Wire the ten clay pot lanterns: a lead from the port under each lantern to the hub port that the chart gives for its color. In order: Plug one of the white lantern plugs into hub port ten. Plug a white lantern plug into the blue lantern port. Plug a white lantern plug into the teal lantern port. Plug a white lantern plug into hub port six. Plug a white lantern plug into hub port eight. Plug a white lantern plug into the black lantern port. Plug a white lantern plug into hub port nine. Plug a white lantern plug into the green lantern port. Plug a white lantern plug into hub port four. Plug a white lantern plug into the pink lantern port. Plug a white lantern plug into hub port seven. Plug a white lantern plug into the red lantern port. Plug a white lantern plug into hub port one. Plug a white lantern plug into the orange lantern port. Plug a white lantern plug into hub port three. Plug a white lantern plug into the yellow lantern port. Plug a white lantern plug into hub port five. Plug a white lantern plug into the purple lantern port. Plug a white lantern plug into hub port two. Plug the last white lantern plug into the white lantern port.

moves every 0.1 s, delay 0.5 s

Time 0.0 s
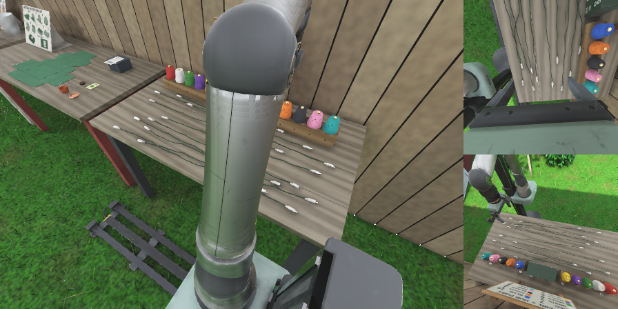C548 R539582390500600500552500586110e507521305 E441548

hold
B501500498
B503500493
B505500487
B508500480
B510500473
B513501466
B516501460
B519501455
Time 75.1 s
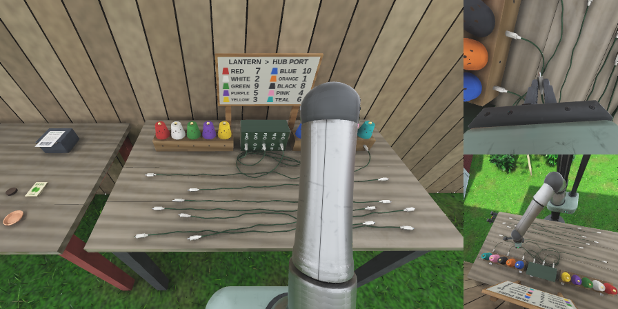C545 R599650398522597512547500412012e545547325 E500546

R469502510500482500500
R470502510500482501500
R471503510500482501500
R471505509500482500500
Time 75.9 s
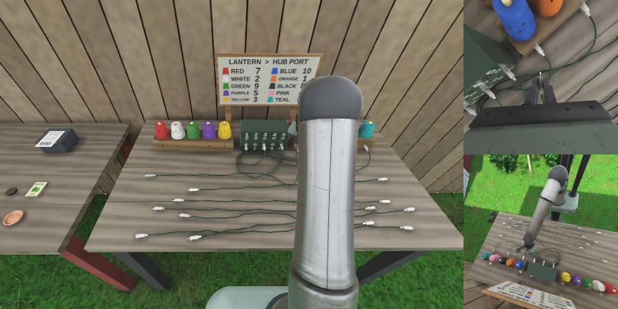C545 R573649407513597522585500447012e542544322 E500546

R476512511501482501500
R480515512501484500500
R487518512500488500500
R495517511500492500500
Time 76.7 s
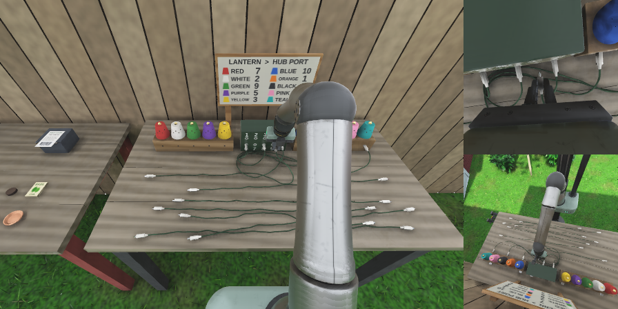C545 R552659416501597526600500496012e544550328 E500546

hold
R500499503
R501499506499500500500
R500500507
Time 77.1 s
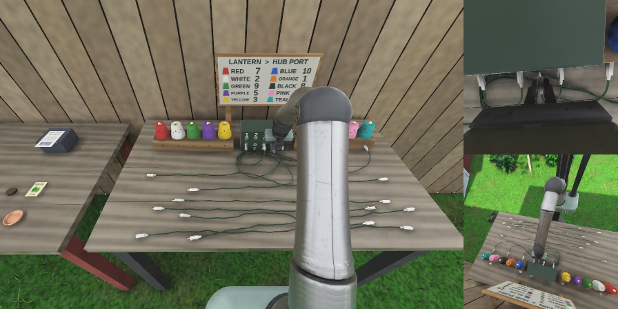C545 R552662418500597526600500500012e545552330 E500546

R500500508
R500500507
R500500509
R500500510
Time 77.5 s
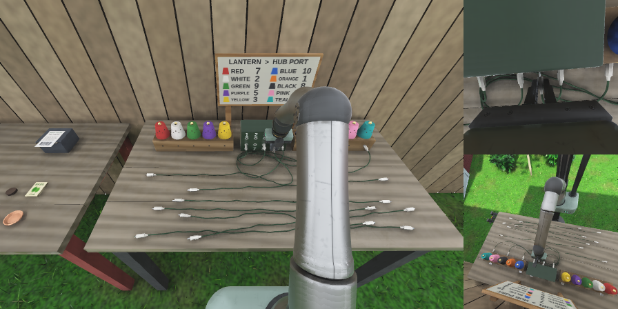C545 R552661419500597525600500500012e545553330 E500546

R500500511501500500500
R500500511
hold
R500500505
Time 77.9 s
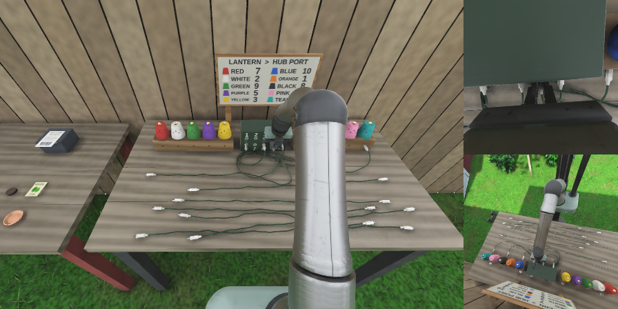C545 R552661422500597523600500500012e545555332 E500546

R500500502
R500500500
R500499499
hold
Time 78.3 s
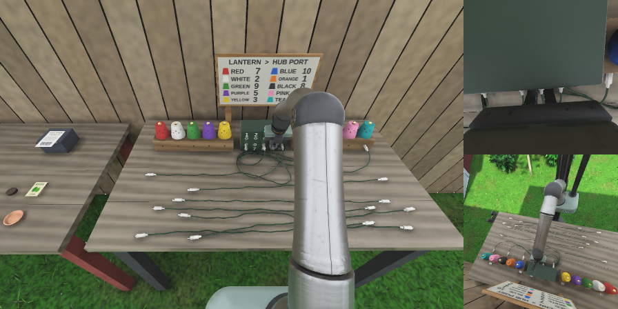C545 R552662423500598522600500500012e545557334 E500546

hold
R500499499500500500511
hold
hold
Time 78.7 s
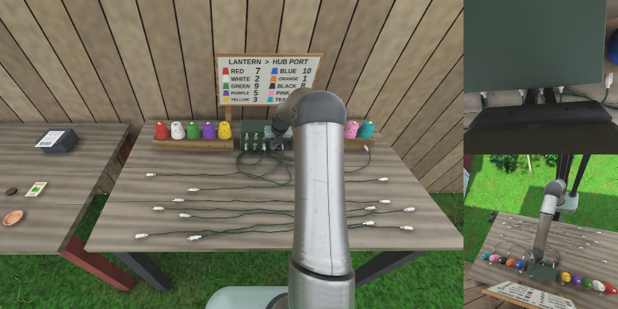C545 R552662422500597524600500500012e545556332 E500546

hold
R500495497
R499485492
R489478489500496500500
R471477487501491500500
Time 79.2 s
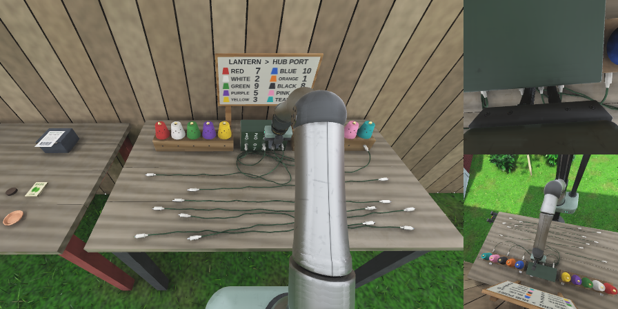C545 R552661422500597524600500500023e545555332 E500546

R457482487501487500500
R451487487501485500500
R448492489500484500500
R447494489500484500500
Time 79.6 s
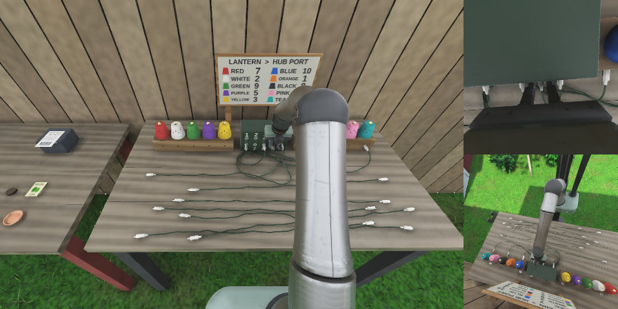C545 R551657420500597525600500501023e544551328 E500546

R447496489501484501500
R447498488501484501500
R448499488501484501500
R447499488501484501500
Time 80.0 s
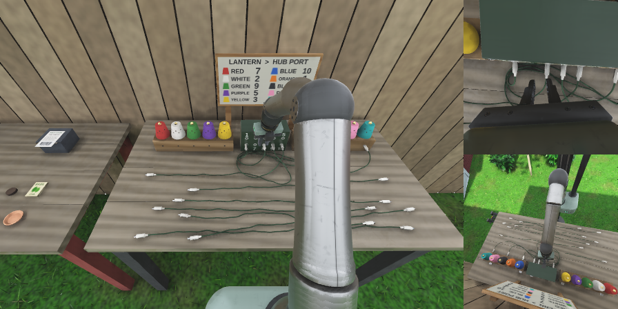C545 R532650414495597525598500521023e538545323 E500546

R447499488501484501500
R447500488501484501500
R447501488500484501500
R447500489500484501500
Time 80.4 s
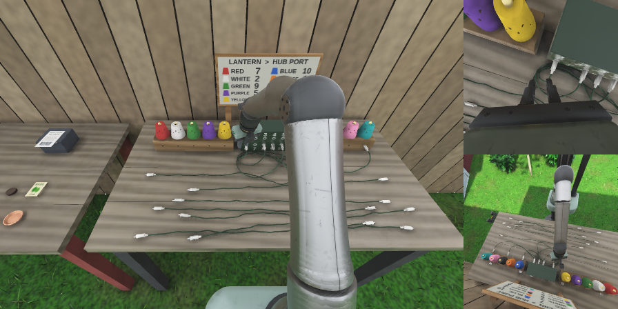C545 R506648409487596524588500547023e533543321 E500546

R447500489501484501500
R447500488501484501500
R447501487501483501497
R447502488501483501500
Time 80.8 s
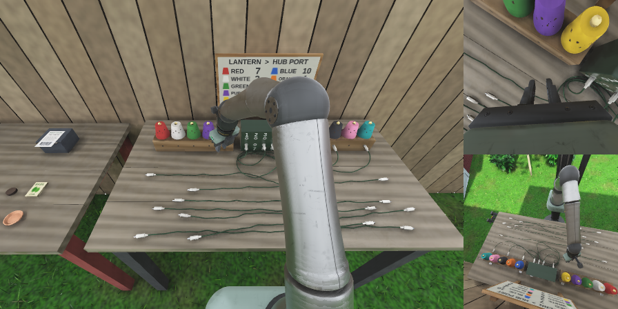C545 R482648404480596521574500567023e526545321 E500546

R448503489500484501500
R447505489500484501500
R448507488501483501500
R449510488501483502500
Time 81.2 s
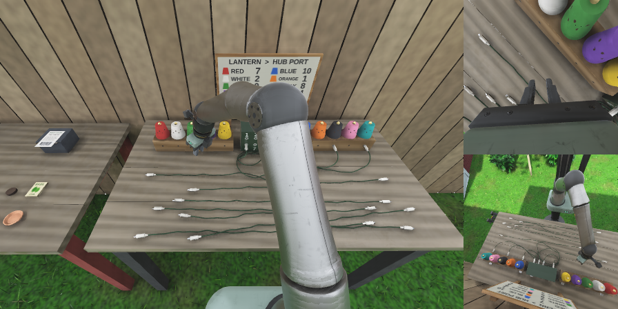C545 R462648399475595517558500582021e519549324 E500546

R451514489500483502500
R454519490500483501500
R463522492500484501500
R480523495500486502500
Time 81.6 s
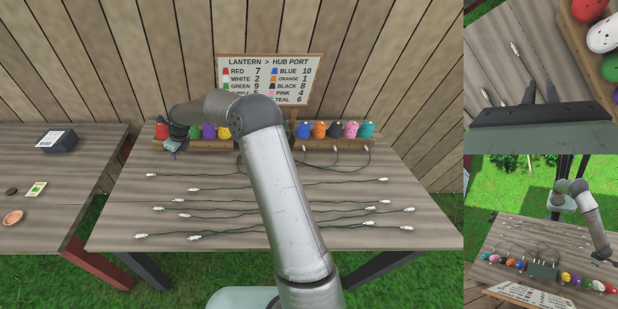C545 R438650394471595511535500594020e509557327 E500546

R493517498501491502500
R498507500501496501500
R499501500500499500500
hold
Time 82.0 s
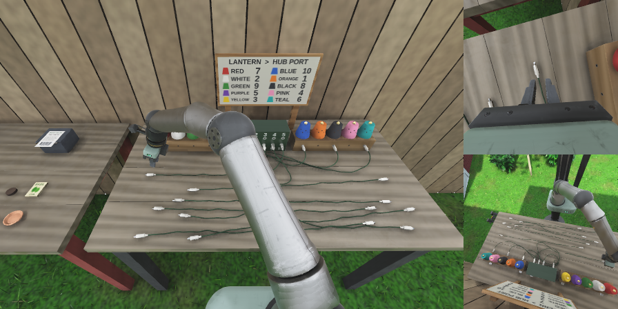C545 R417657390467594503509500600020e499572332 E500546

hold
R501510500500501500500
R501520500500502500500
R501522499
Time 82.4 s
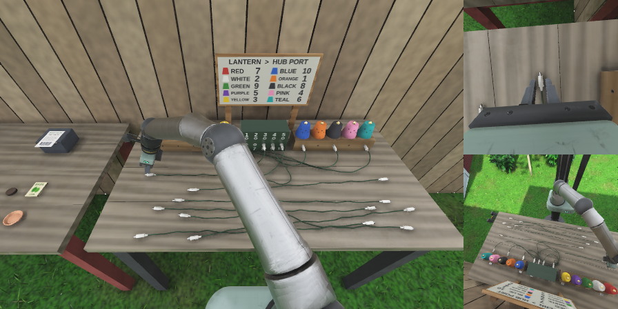C545 R414663389466594499498500600020e498576334 E500546

R500516499
R500509500
hold
hold
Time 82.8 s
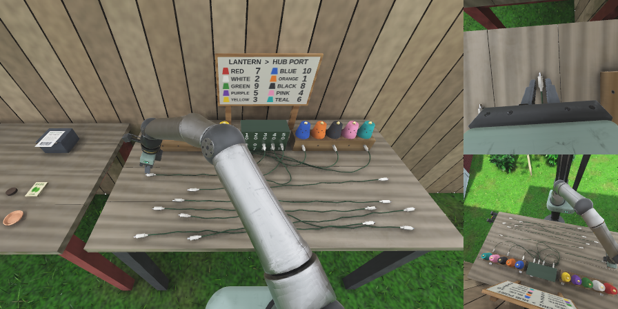C545 R414667389466594500499500600020e497578334 E500546

R500500500500500500481
hold
hold
hold
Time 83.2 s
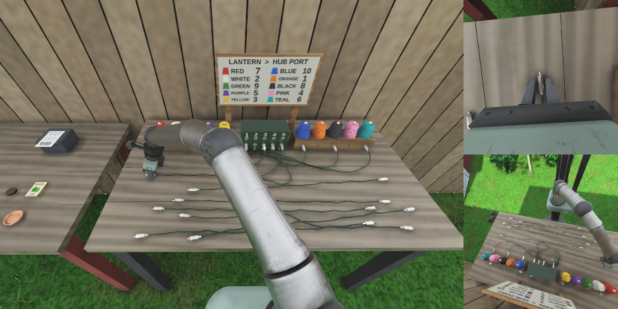C545 R414672389466594500500500600020e497580335 E500546

R501493500
R501482501
R504473503500504500500
R510471506500511500500
